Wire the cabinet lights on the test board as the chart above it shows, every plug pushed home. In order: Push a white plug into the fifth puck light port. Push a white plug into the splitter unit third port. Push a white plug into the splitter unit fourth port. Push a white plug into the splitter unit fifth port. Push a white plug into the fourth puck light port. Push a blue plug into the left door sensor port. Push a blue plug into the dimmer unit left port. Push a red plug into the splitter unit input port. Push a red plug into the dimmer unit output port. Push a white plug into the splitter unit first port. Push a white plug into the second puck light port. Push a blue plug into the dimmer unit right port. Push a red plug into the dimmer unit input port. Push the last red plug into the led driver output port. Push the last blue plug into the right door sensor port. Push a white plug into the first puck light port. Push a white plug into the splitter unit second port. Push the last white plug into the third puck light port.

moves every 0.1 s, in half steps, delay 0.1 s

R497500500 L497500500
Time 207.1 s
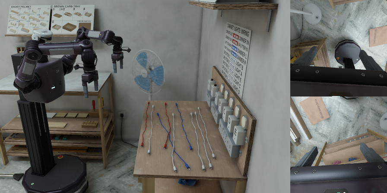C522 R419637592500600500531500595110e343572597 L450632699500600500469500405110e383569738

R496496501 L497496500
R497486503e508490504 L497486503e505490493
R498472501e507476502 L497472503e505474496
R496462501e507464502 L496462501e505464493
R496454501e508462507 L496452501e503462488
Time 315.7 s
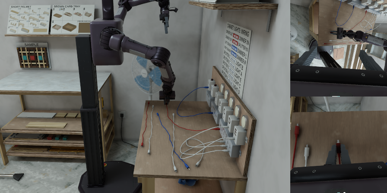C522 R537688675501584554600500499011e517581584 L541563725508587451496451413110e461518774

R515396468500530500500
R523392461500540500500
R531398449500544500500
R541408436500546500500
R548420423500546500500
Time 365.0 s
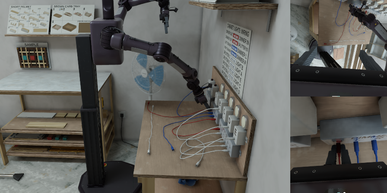C522 R605682625554584495491500400011e520576591 L541563725508587451496451413110e460518774

hold
R493492498
R484476500
R473456501
R464432506500492500500
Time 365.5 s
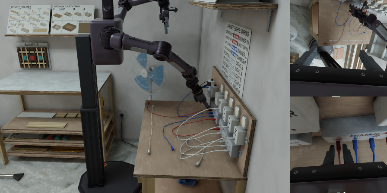C522 R603678625555584495491500400020e520574589 L541563725508587451496451413110e460518774

R458412511500482500500
R457396517500472500500e492422448
R456392522500464500500e484422451
R442402533501458502500e478432453
R424422546500456503500
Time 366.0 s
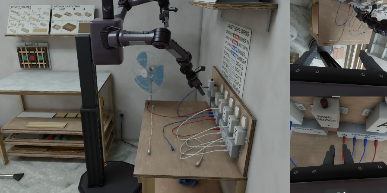C522 R591652630555583508515500401020e517555574 L541563725508587451495451413110e460518774

R409452555498456501500
R399478563500458500500
R393498565501460502500
R393510565501460502500e502496506
R394526562500460500500
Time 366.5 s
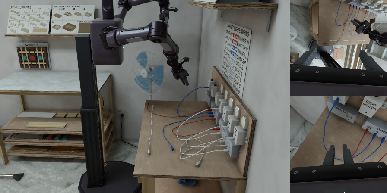C522 R565643647547584529553500415020e512546565 L541563725508587451496451413110e461518774

R396536563500460500500e512530511
R399546560500460500500e513550510
R403548558500460500500
R401550556501462502500
R401552556501462502500
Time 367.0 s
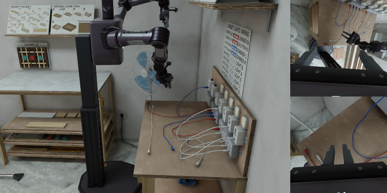C522 R537655664533584544581499441020e515553569 L541563725508587451496451413110e461518774

R401554556500462500500e515562532
R404552556500462500500
R406552555501462502500
R412556550500464500500
R439558536502476499500e498564535
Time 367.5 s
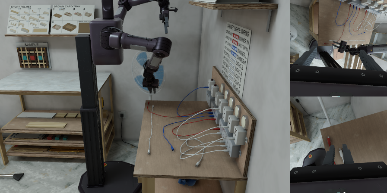C522 R511671681514584552597500475020e519568582 L541563725508587451496451413110e461518774

R468558521500488500500e488568514
R486550508e490548510
R494538502e491534505
R499520498e492522496
Re497506497
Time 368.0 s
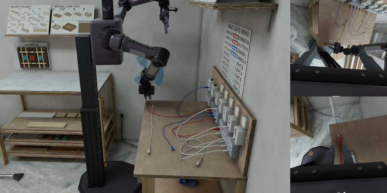C522 R504684685510584553599499483020e518582588 L541563725508587451495451413110e461518774

hold
hold
R503520510
R506540521
R503542523
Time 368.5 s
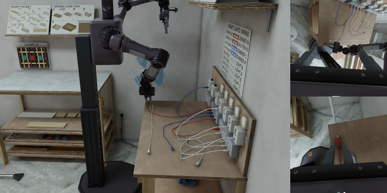C522 R505688687510584553598499483020e517585589 L541563725508587451496451413110e461518774

R502536522
R501526517
R500518510
R500508503
R497502500
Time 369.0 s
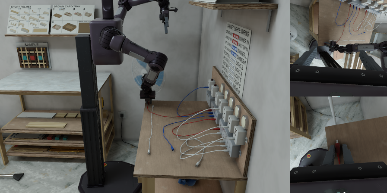C522 R506695692510584553599500483020e515591596 L541563725508587451496451413110e461518774

R500502500
hold
hold
hold
hold
R497498497500500500480
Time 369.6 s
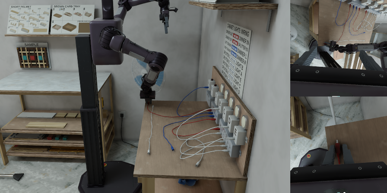C522 R506696692510584553598499483020e515591596 L541563725508587451496451413110e461518774

hold
hold
hold
hold
hold
R497488497
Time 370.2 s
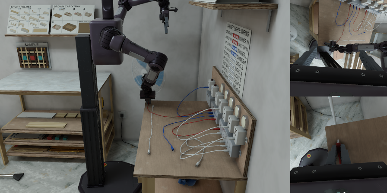C522 R506696692510584553598500483010e515591596 L541563725508587451496451413110e461518774

R497464490
R500436484500504500500
R508414481501510502500
R519398479503520500500
R534392478504530502500
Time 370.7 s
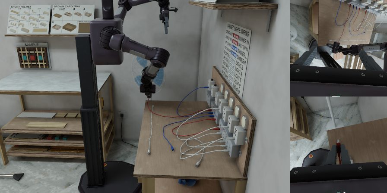C522 R507680689512584553597500477010e517584590 L541563725508587451496451413110e461518774

R550396476505538503500
R572410468505542503500
R590428462504542505500e496460463
R601444457504542505500e495464465
R609454454504542502500e494472467
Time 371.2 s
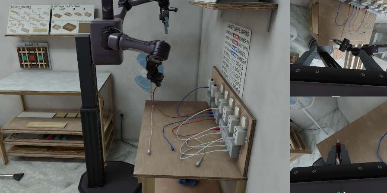C522 R527655681529582549582505443010e517572576 L541563725508587451495451413110e461518774

R608458452504540502500e493478472
R608460452505538503500e492484478
R609464451505538503500e496482488
R611472450504540502500
R612482451504540502500
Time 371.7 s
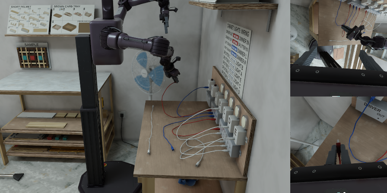C522 R558645668543582539555511417010e515565569 L541563725508587451495451413110e461518774

R611496452504540502500
R606514451505542503500
R596540454507544502500
R578572463504544502500
R557596472504542502500
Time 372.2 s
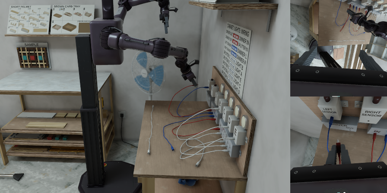C522 R588650655553582523517517403010e517568574 L541563725508587451496451413110e460518774

R541606480504538502500
R530600489503528500500
R523582500
R518562503
R514546504
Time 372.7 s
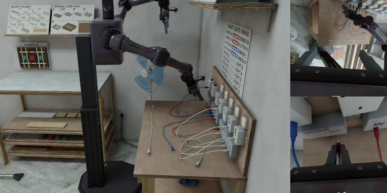C522 R599676652555583511492519402010e517583589 L541563725508587451496451413110e460518774

R507530505502500499500
R500512503
hold
hold
hold
hold
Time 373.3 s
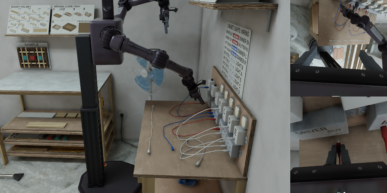C522 R601681653556582512492520402010e517587594 L541563725508587451495451413110e460518774

R510500500
R522500498
R520498497
R513498497
R512498496
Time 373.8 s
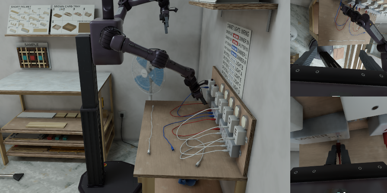C522 R605682653556582512492519402010e517588598 L541563725508587451496451413110e460518774

R515496496
R519494495
R525494496
hold
hold
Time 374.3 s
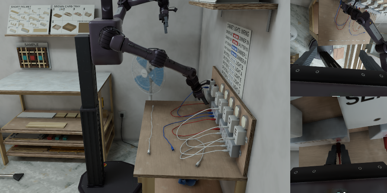C522 R607682653554583512492519402010e516588604 L540563725508587451495451413110e461518774

R505496496
R496496498
R493496498
hold
hold
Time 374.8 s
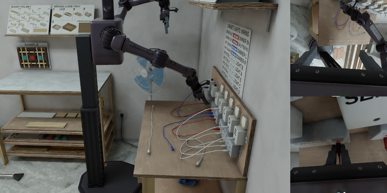C522 R607682653556582512492519402010e517588601 L542563725508587451496451413110e461518774

hold
hold
R496496498500500500510
R496496498500500500509
hold
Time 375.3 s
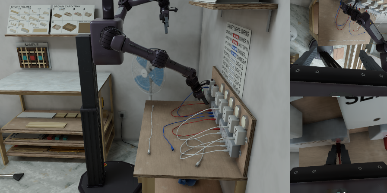C522 R607682653556582512492519402010e517588601 L541563725508587451496451413110e460518774

hold
hold
hold
R489488496
R474468493
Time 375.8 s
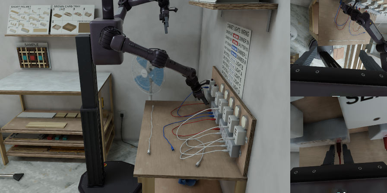C522 R607681653556582511492519402019e517588601 L541563725508587451495451413110e460518774

R468442485500504500500e510462448
R465418479498510501500
R465402472497518503500
R470394465497524503500
R468396454497530503500
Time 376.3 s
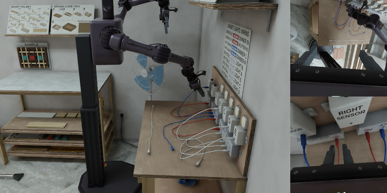C522 R598661648556583505482518403019e518578587 L541563725508587451495451413110e460518774

R459408436497534505500
R449432418497534505500
R440460402495534504500
R434482392495534504500e482484448
R432494390497532505500e482462448
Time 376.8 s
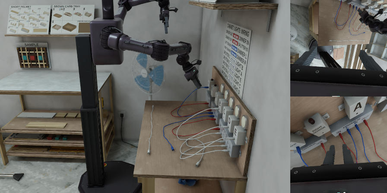C522 R585643627552584486453514413019e516571573 L541563725508587451496451413110e460518774

R432498393497532505500e482446455
R431500391495532504500e479436461
R431500391495532504500e477434462
R431500391497530505500e471432464
R428504391497530505500e468452464
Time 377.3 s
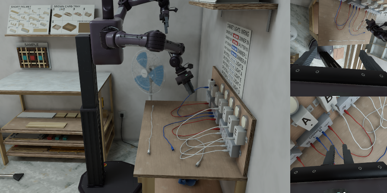C522 R567642598543585469429510430019e509556559 L541563725508587451496451413110e460518774

R428506391497532505500e458480454
R432512393497532505500
R433524394495532504500
R436536400495532504500
R435546403497530505500
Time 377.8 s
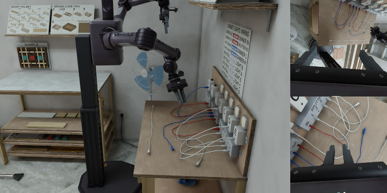C522 R549647569528585456412506454019e497552546 L541563724508587451495451413110e461518774

R439554408497530503500
R441564414497530503500
R450576428497530503500
R463588445497528503500
R478588466497522503500
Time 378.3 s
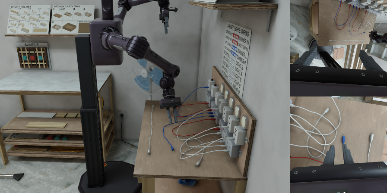C522 R534666545511584448402502481019e487560538 L541563724508587451495451413110e461518774

R489576483498512501500
R495558491e511538514
R495544494e502536509
R495528497e502522506
R497510500e503508503
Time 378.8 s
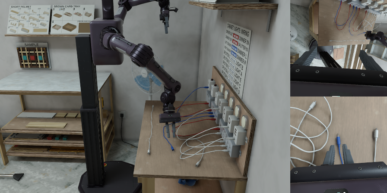C522 R532684541506584446401500489019e492570542 L541563724508587451496451413110e461518774

Re503504503
hold
hold
R500498500
R499502498
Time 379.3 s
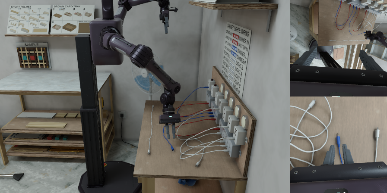C522 R532684541506584446401500489019e491571542 L541563724508587451496451413110e461518774

R498518488500498500500
R500536477
R501542476500498500500
R501538476e497528505
R501528482e494524502
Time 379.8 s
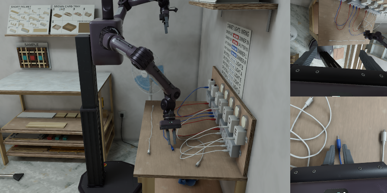C522 R532692536507584446401500487019e492574543 L541563724508587451496451413110e461518774

R499518486
R499508496
hold
hold
hold
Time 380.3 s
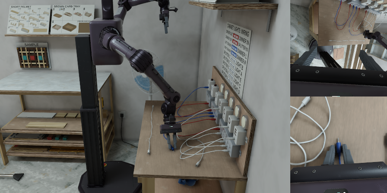C522 R533696534507584446401500488019e491577543 L541563725508587451495451413110e461518774

R497500500500500500481
hold
hold
hold
hold
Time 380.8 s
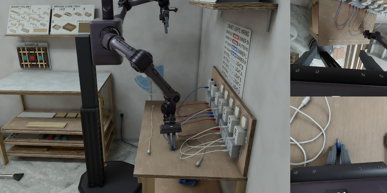C522 R533696534507584446401500488011e491577543 L541563725508587451495451413110e461518774

hold
R498496501
R498476507
R497450512
R501426517500494500500
R503408523500488500500
R510396528500480500500
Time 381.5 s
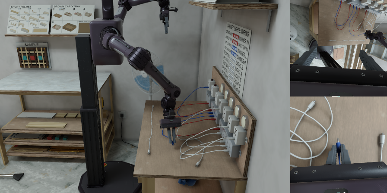C522 R533686536508584446401500485010e488572539 L541563724508587451496451413110e461518774

R518392535498472501500
R528396544498466501500e487460487
R534402555500464500500
R543416570500466500500
R551432582498466501500
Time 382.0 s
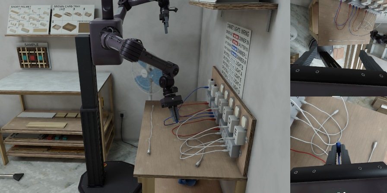C522 R539657548523584451409501459010e480561534 L541563724508587451496451413110e461518774

R555446591498466501500e559476535
R558458597500466500500e566464544
R558470602500466500500e569458555
R560480603502466499500e562470555
R558490602502466499500
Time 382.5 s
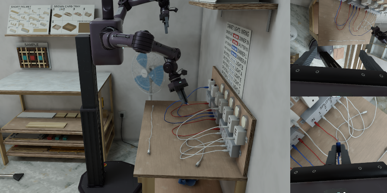C522 R555644573537584460427500432010e495553544 L541563724508587451496451413110e461518774

R558496602500466500500
R561498602502466499500
R561498602502466499500
R560498603502466499500
R558498605502466499500
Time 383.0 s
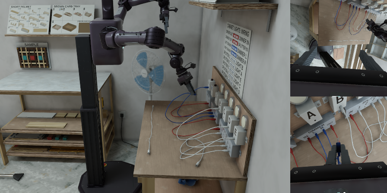C522 R573643602548584474453500412010e509552560 L541563725508587451496451413110e461518774

R560498603500466497500
R560502601500466497500
R558510595502468499500
R553522583500470500500
R542540549500482500500
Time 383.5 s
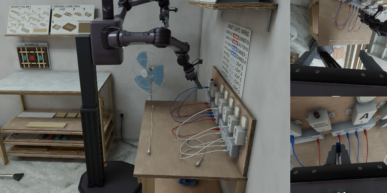C522 R590644631554584491483500401010e518555578 L541563725508587451496451413110e460518774

R528550516502494499500
R517548496
R511536491
R504518492
R499504496
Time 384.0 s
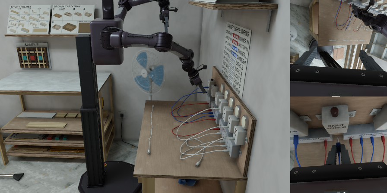C522 R598656638554584495492500400010e521562587 L541563725508587451495451413110e460518774

hold
hold
R509500498
R520502499
R519500498
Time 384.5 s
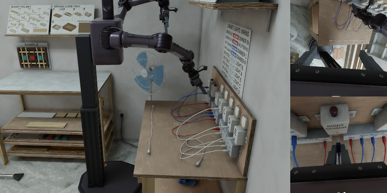C522 R599656638554584495491500400010e521563587 L541563725508587451496451413110e460518774

R515498496
R516498497
R520496497
R525496496
R525494496
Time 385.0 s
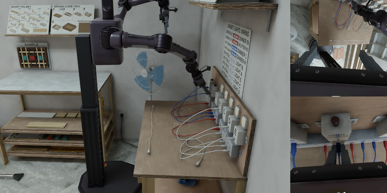C522 R604657638554584495492500400010e522565591 L541563725508587451495451413110e460518774

hold
hold
R503498497
R495498497
R493498498
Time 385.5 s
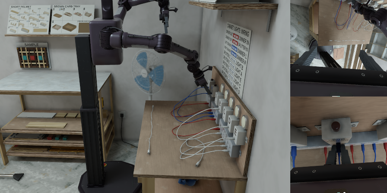C522 R606657638553584495492500400010e522565593 L541563725508587451496451413110e461518774

hold
hold
hold
R494496499500500500510
R494496499500500500509
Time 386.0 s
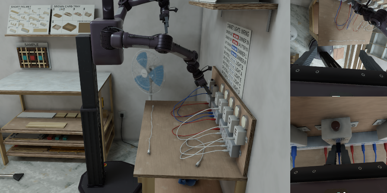C522 R606657638554584495491500400010e522565591 L541563725508587451496451413110e460518774

hold
hold
hold
R497498497
R496496495
R485478497e501482494
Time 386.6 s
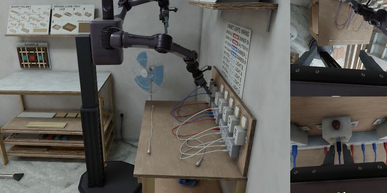C522 R605656638554584495491500400019e522565591 L541563725508587451495451413110e460518774

R470456501500498500500
R449442507500488500500
R433438513500474500500
R414456520500460500500
R397482528500452500500
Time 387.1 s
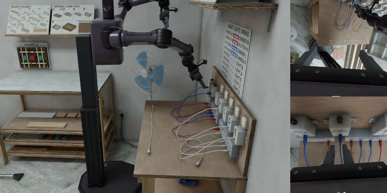C522 R596645640555584501502500400019e520555582 L541563725508587451495451413110e460518774

R389496535500448500500
R388504536501446502500e478488453
R389512535501446502500e480490462
R389520535500448500500
R393534532500448500500
